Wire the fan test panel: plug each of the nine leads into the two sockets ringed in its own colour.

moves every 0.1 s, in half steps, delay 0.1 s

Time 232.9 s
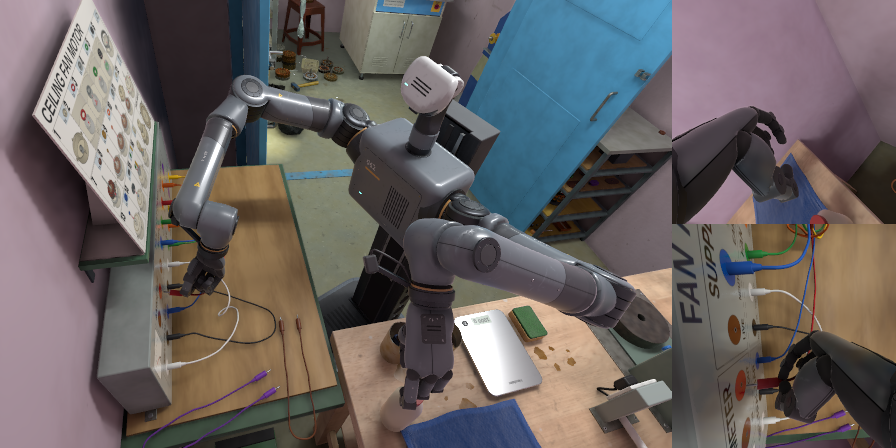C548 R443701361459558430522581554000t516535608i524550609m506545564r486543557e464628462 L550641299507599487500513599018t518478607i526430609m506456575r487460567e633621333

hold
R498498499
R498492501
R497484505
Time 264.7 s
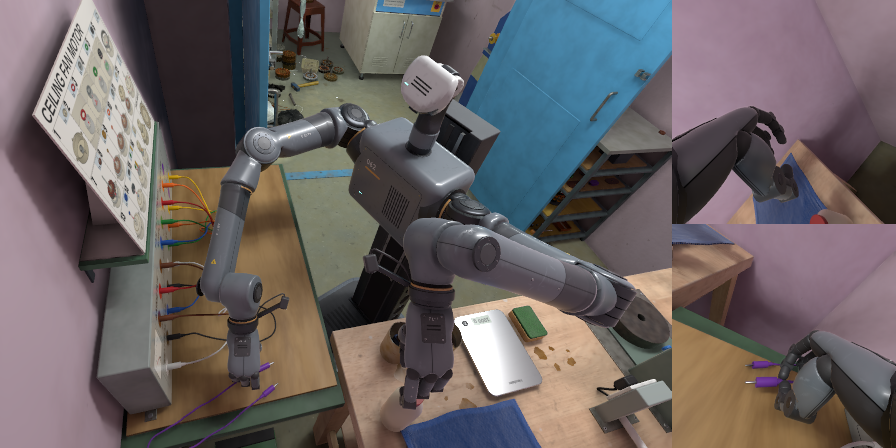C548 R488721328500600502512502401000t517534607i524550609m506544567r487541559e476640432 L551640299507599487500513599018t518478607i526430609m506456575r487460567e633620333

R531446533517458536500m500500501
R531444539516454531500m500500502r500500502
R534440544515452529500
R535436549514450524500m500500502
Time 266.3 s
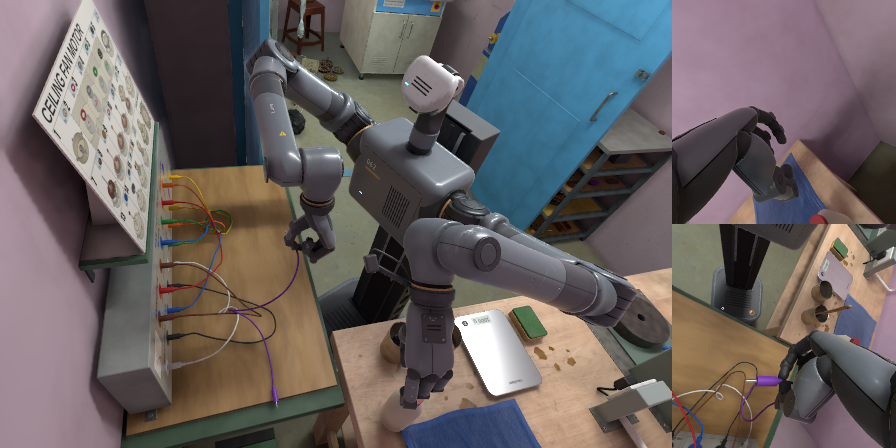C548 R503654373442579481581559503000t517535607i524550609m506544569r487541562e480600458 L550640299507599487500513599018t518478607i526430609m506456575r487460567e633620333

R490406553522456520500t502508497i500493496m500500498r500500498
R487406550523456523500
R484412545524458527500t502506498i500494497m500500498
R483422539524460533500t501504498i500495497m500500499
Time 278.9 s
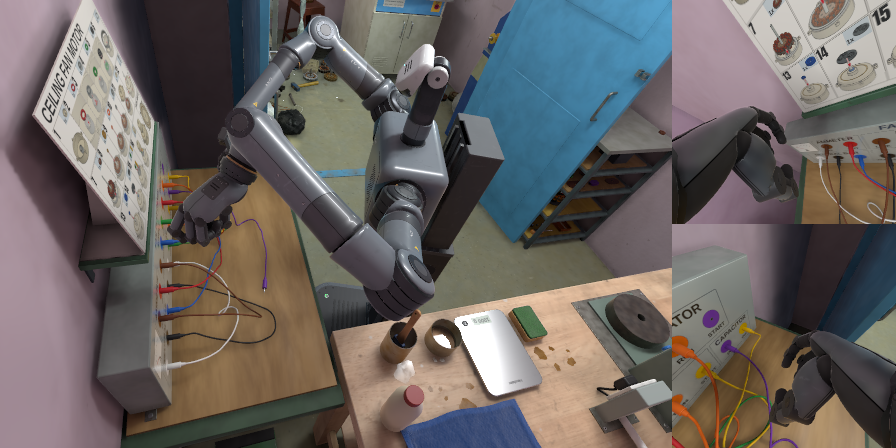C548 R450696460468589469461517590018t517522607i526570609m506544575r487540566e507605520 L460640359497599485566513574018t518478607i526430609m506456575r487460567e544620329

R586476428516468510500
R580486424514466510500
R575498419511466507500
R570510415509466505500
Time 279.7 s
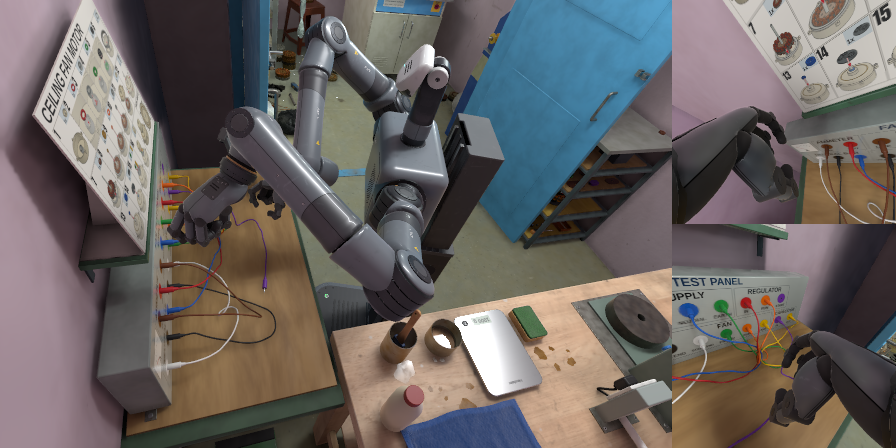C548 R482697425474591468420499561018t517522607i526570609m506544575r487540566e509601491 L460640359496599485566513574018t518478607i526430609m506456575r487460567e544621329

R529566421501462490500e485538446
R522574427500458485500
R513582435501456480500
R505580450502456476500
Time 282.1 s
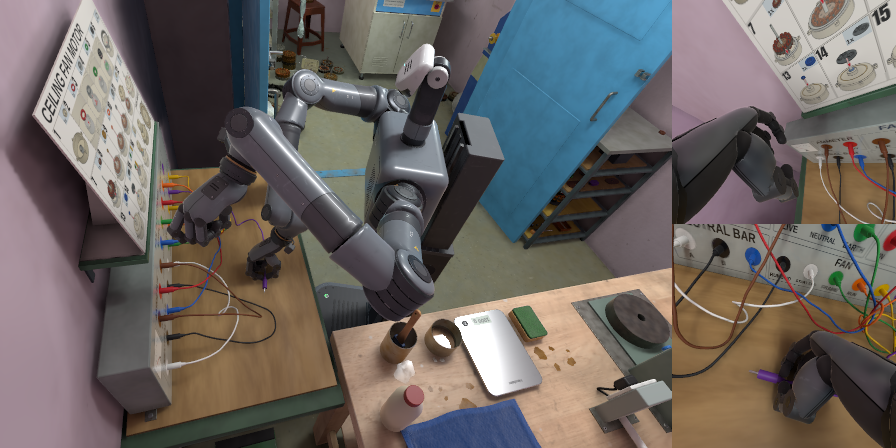C548 R484734400517593467402520506000t518534608i524553609m506544575r487540566e498628482 L460641359496599485566513574018t518478607i526430609m506456575r487460567e544620329

Rt500503499i500498499
R504502499t501505498i500496498m500500498r500500498
R504498499m500500497r500500497
R504488499m500500497
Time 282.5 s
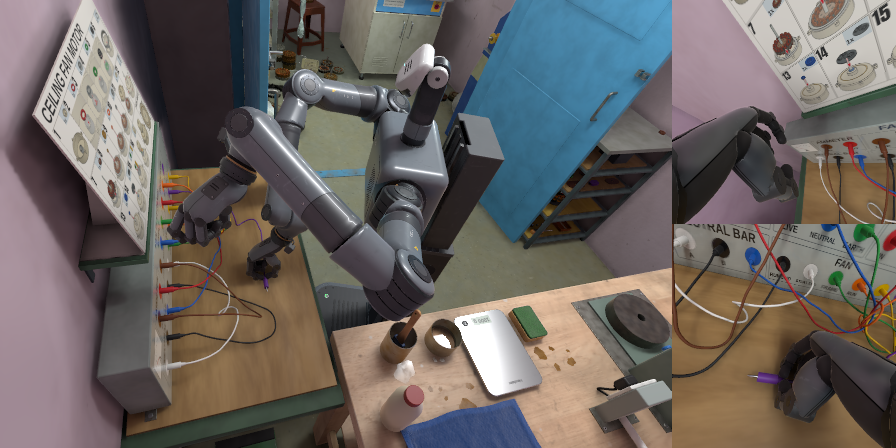C548 R485734400518593467402520506000t517536608i524552609m506544574r487540565e498628482 L460641359496599485566513574018t518478607i526430609m506456575r487460567e544620329

R502478501i500496498m500500497r500501498
R500470500m500500497r500501498
R499470502m500500497r500500497
R500482500i500496498m500500497r500500497
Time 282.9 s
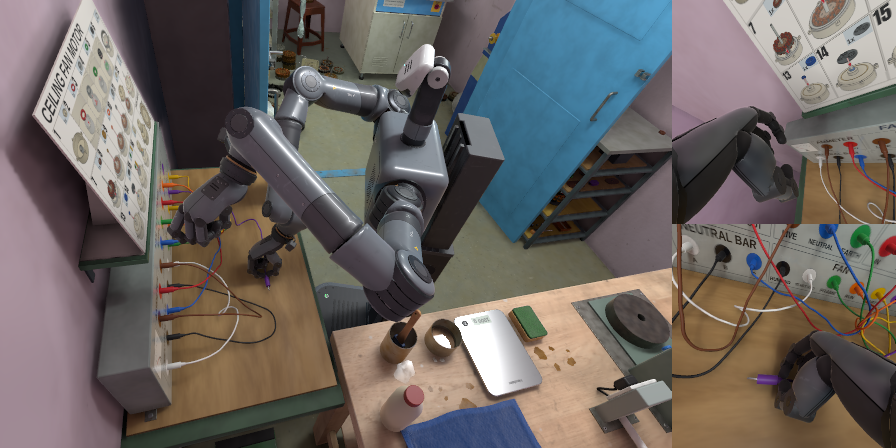C548 R485729400518593467402521505000t517535608i524552609m506544570r487541562e498625484 L460640359496599485566513574018t518478607i526430609m506456575r487460567e544620329

R500494500
Rm500500498r500501498
hold
R499494502498504499500
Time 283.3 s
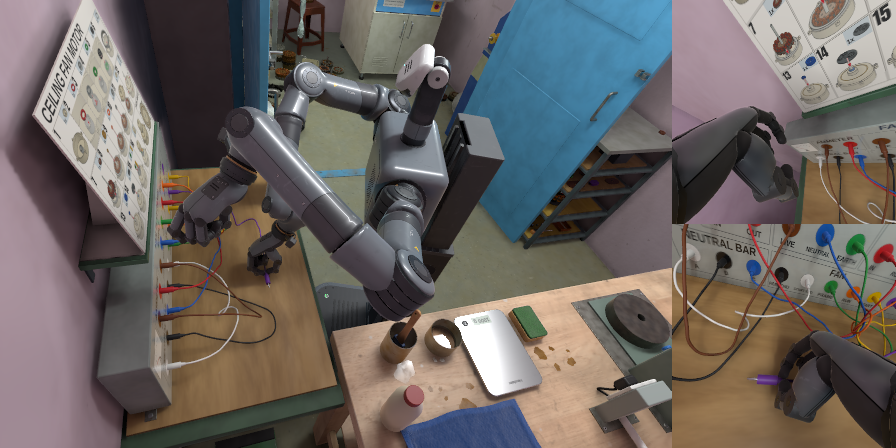C548 R485728400518593468402521505000t517535608i524552609m506544567r487541559e498624484 L460641359496599485566513574018t518478607i526430609m506456575r487460567e544620329

R498472508497516495500
R495450519496530491500
R485432541495542486500
R473424561493550486500e508454564
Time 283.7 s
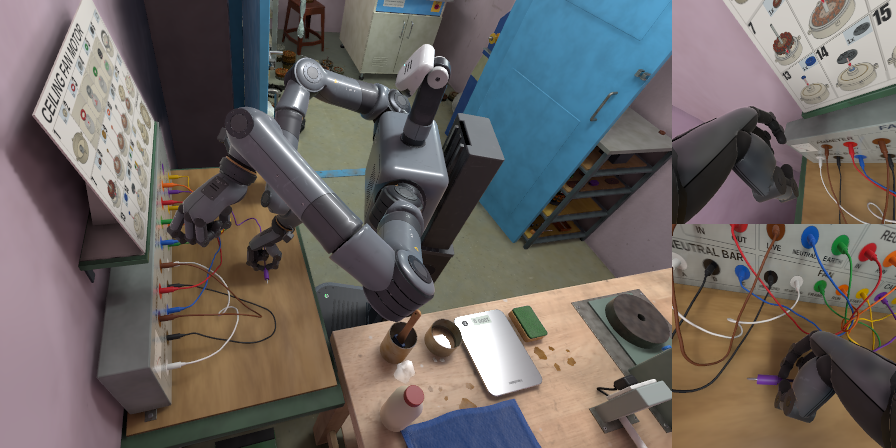C548 R484720403516591463405525520000t517535608i524552609m506544566r487542559e499619490 L460641359496599485566513574018t518478607i526430609m506456575r487460567e544620329

R465430578493548486500r500500501e509458575
R459438584493546488500m500500501
R452448589493542488500m500500502
R447458591492540490500r500500501
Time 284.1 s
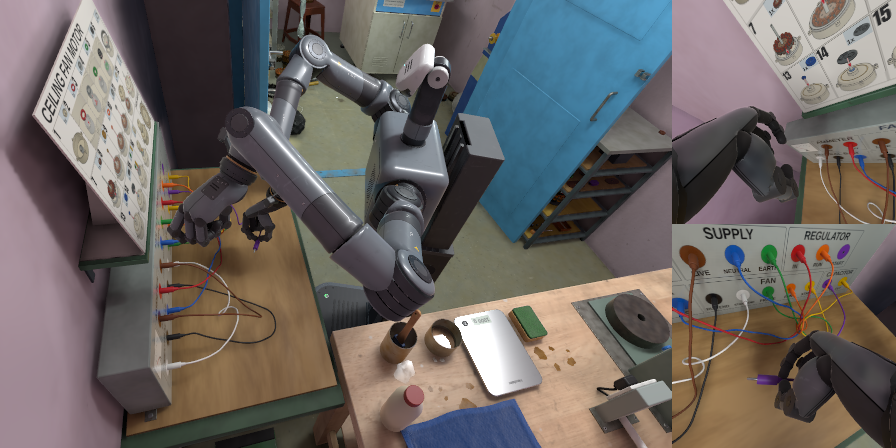C548 R476705419510588453421536550000t517535608i524552609m506544567r487542560e501612508 L460640359496599485566513574018t518478607i526430609m506456575r487460567e544620329

R445468591490540491500m500500502r500499502
R443474590490540491500
R439478589492538492500
R433484588491540494500e519504559
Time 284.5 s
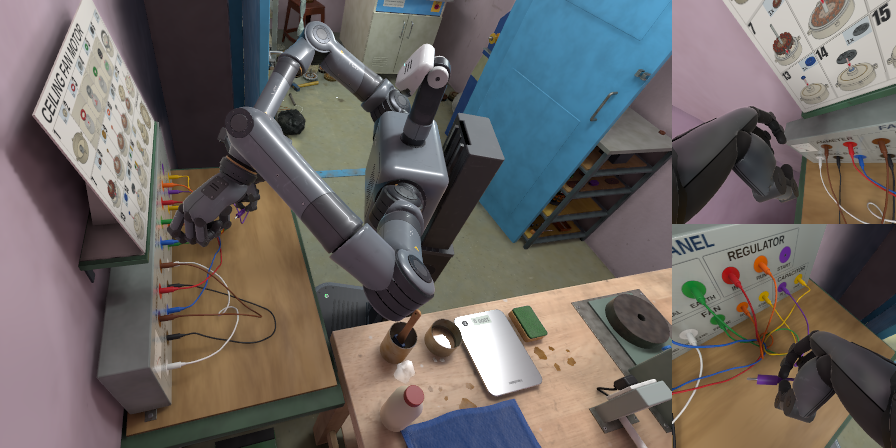C548 R463698438500584445442545568000t517535608i524552609m506544569r487541561e504612525 L460641359496599485566513574018t518478607i526430609m506456575r487460567e544620329

R428490582489540495500m500500498r500501499e516508548
R425496579489540495500r500501498e510514540
R420500574488542497500m500500498e503520528
R416504567486546496500t501505498e496524515
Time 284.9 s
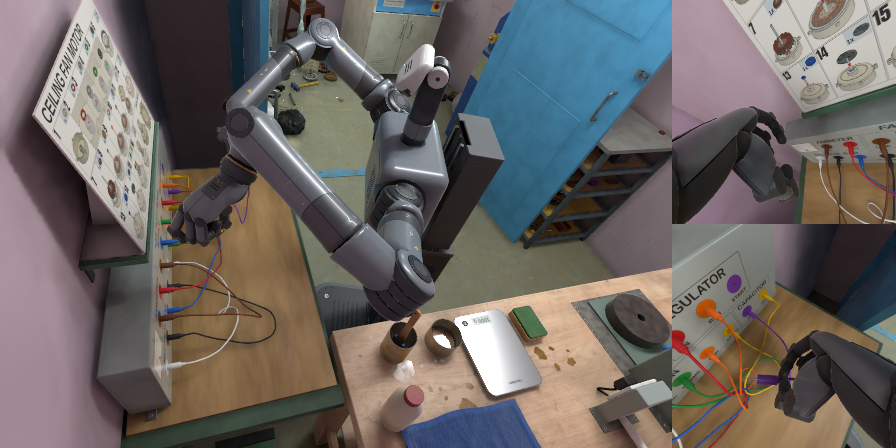C548 R447696455486579440466553578000t517535608i524552609m506544567r487542560e507615534 L460640359496599485566513574018t518478607i526430609m506456575r487460567e544620329

R409508554486550498500e488526499
R411508538485550500500m500500501e479526484
R429508516487544501500i500495498r500500501
R450504501491532502500m500500502
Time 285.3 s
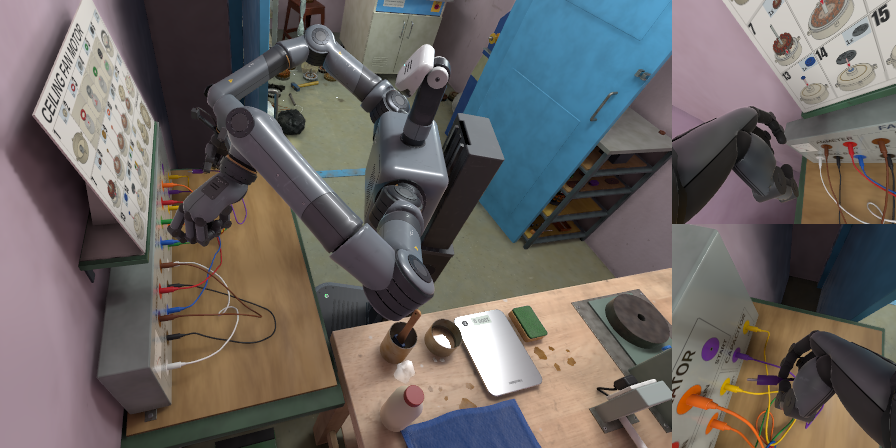C548 R427698466466573441496562579000t517536608i524552609m506544567r487542560e503620532 L460640359496599485566513574018t518478607i526430609m506456575r487460567e544620329

R476500496496516501500
Rt501506497i499495497r500499501
Rt501507497i499494496
Rm500500498r500500498
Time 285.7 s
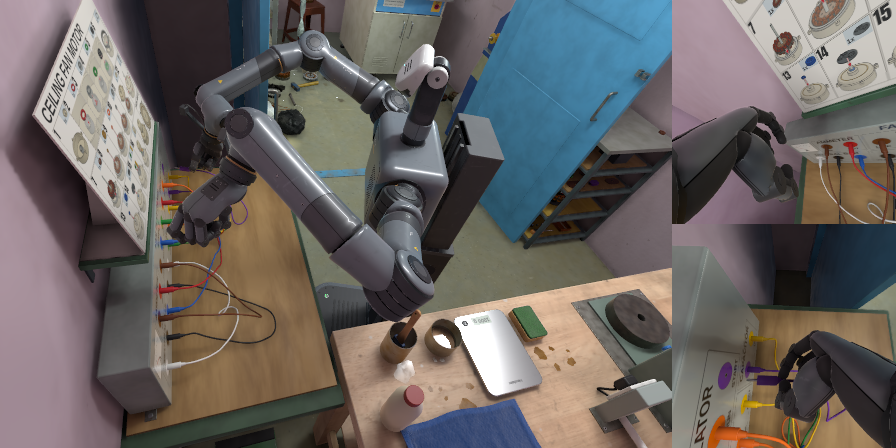C548 R422698465460571443505564577000t516536608i524551609m506544569r487541561e502622530 L460641359496599485566513574018t518478607i526430609m506456575r487460567e544620329

Rt502505497i500495497m500500497
Rr500501498
Rt502505498
R486506496500502500500
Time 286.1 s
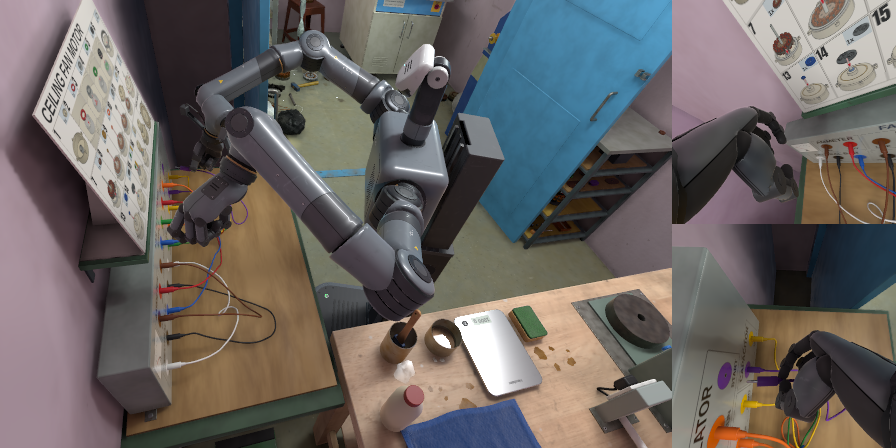C548 R422698465460571443504564577000t516536608i524551609m506544566r487542559e502621530 L460641359496599485566513574018t518478607i526430609m506456575r487460567e544620329

R469516494500508500500
R463518490501510498500
R467508491501508498500
R477502494500506500500
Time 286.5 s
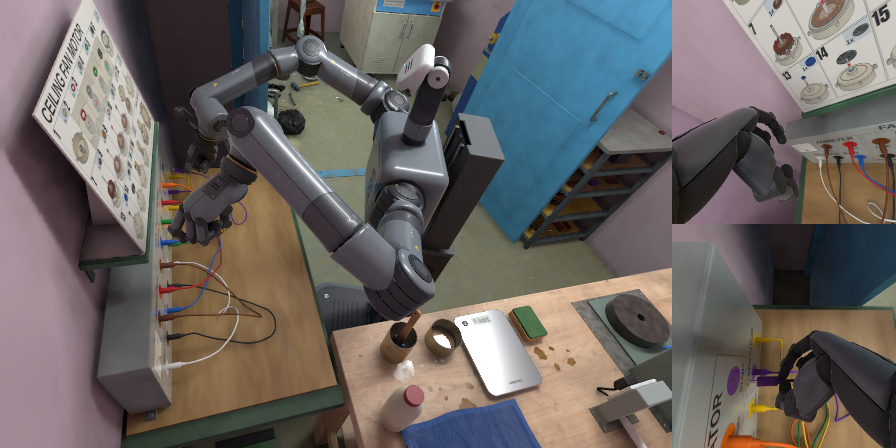C548 R416701464457572445509564576000t516536608i524551609m506544566r487542559e498626524 L460641359496599485566513574018t518478607i526430609m506456575r487460567e544620329

R486498496
hold
R498498499
R498494499
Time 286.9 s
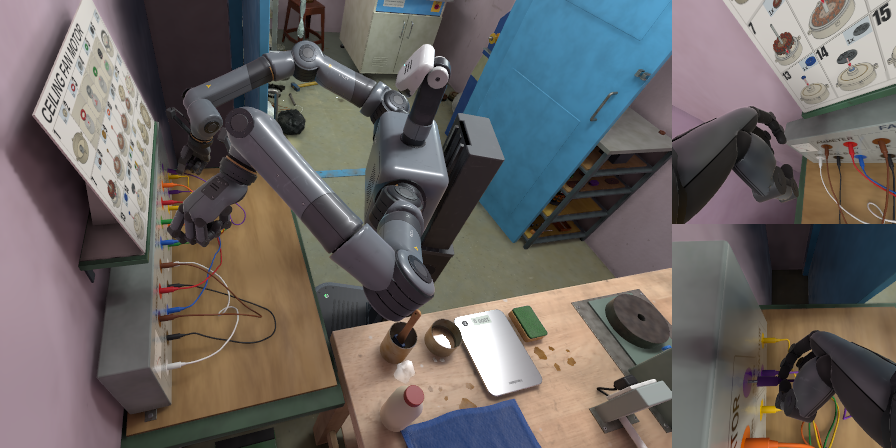C548 R413701463456572446510564576000t516536608i524551609m506544566r487542559e497627522 L460640359496599485566513574018t518478607i526430609m506456575r487460567e544620329

R498486501
R498480501
R496478501
R496482501t502506497
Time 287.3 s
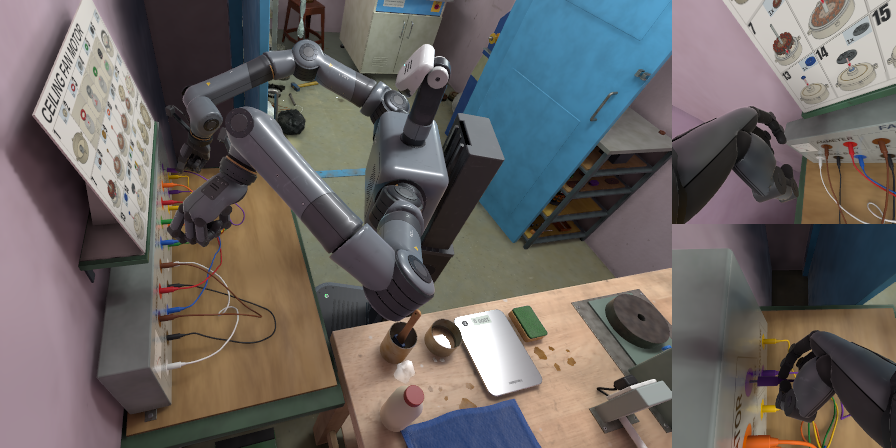C548 R413698463456572446510564576000t516536608i524551609m506544566r487542559e498625522 L460640359496599485566513574018t518478607i526430609m506456575r487460567e544620329

Rt502507497i499493496
hold
Rt502508496i499492495
Rt502509496
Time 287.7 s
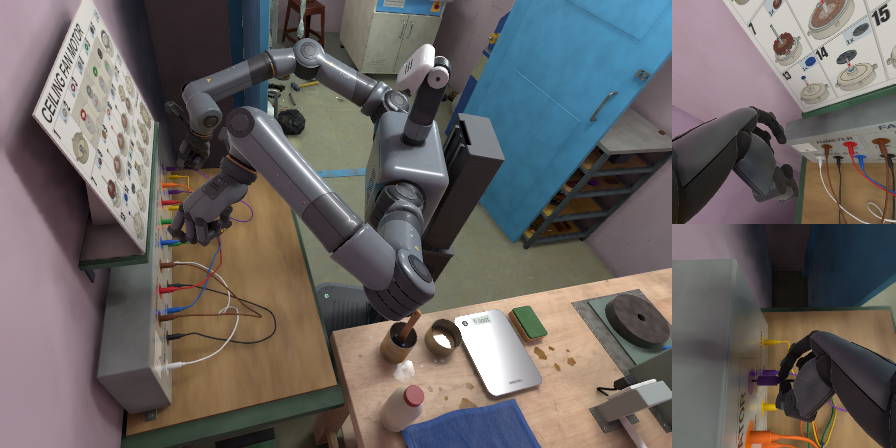C548 R413697464456572446511564576000t516536608i524552610m506544566r487542559e498625522 L460640359496599485566513574018t518478607i526430609m506456575r487460567e544620329

Ri499491494
Rt502510495r500500499
hold
R494500498t503511494i499489493m500501498
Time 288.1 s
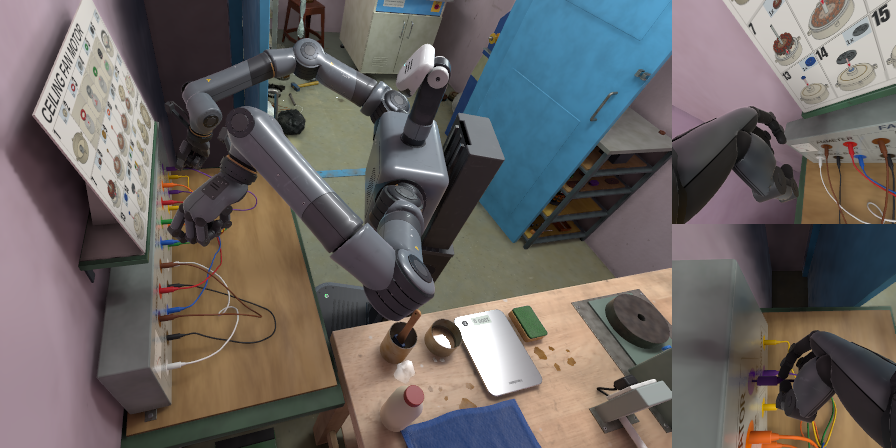C548 R413696464456572446511564576000t516536608i524552610m506544566r487542558e498625522 L460640359496599485566513574018t518478607i526430609m506456575r487460567e544620329

R486500496
R481498495r500501499
R475496493
R471496492
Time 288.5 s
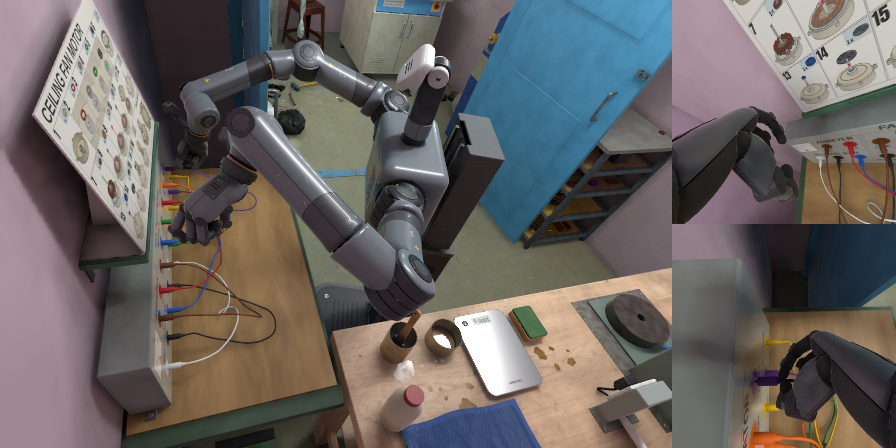C548 R411696464456572446511564576000t515536608i524552609m506545564r486543557e497627520 L460640359496599485566514574018t518478607i526430609m506456575r487460567e544620329

R473496493
R475494493
hold
R479496494
